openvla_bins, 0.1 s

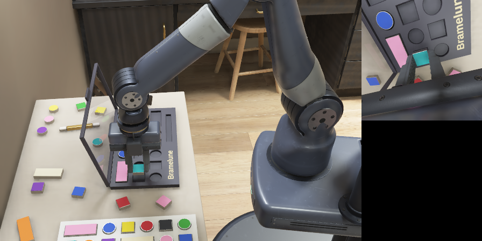R -100 108 1028, 1 77 64, 100 -4 2, 26. Base. Camera 781, -1 -77 -64

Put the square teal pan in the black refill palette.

128 129 128 128 128 128 50 128 128 128
